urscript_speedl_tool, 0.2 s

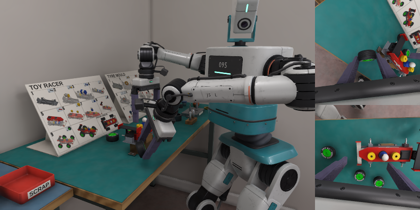R -47 274 976, 0 100 0, -59 0 -80, 128. L -43 320 740, -36 82 44, -31 -55 78, 56. Base. Camera 392, 0 22 97, 100 -1 0

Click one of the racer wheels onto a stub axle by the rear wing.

speedl(in_tool([0.000, 0.000, 0.000, 0.00, 0.00, 0.00]), a=5) # right
rq_move(0) # right
speedl(in_tool([-0.047, 0.003, -0.029, 0.21, 0.27, 1.29]), a=5) # left
rq_move(163) # left
set_base([0.000, 0.000, 0.00])
